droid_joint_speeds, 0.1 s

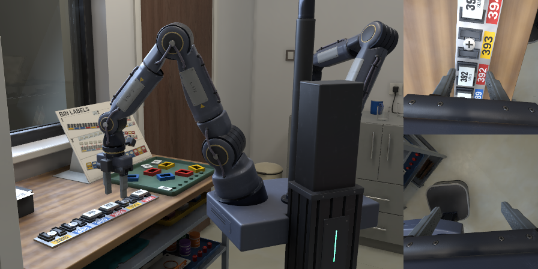R joints -14 -4 -15 111 -22 74 6, 337 -290 223, 0 0 -100, 0 -100 0, 110. L joints 45 6 -19 116 -11 40 -108, 200 508 64, -1 0 -100, -80 -60 0, 55. Torso joints 488. Base. Camera -1039 677 523, 92 -34 -22, -34 -94 0

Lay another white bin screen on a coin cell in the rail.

[0.00, 0.00, 0.00, 0.00, 0.00, 0.00, 0.00, 0.00, -0.52, -0.12, 0.25, 0.41, -0.43, -0.12, 1.16, 0.50, 0.000, 0.000, 0.000, 0.00]
